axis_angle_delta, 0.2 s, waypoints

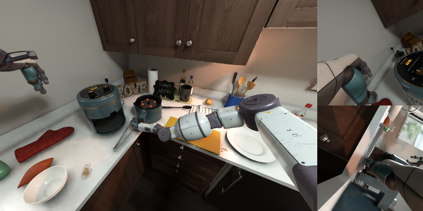R 737 124 987, 96 27 -11, -27 96 5, 0, tips 84 117 99, 33 100 130, 7 105 138. L 599 549 1329, 21 13 -97, -82 -51 -25, 49, tips 22 -23 153, 30 -93 154, 6 -93 154. Base. Head 0 36. Camera 139 0 1546, 81 0 -59, 0 -100 0

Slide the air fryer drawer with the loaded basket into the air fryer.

right position: 1.0 0.0 0.0; rotation: -0.48 -0.20 -0.86 0.1; thumb: 0.0 0.0 0.0; index: 0.0 0.0 0.0; middle: 0.0 0.0 0.0
left position: 0.0 0.0 0.1; rotation: -0.34 -0.81 0.48 0.1; gripper: 4.9; thumb: 0.0 0.0 0.0; index: 0.0 0.0 0.0; middle: 0.0 0.0 0.0
base: 0.0 0.0 0.0
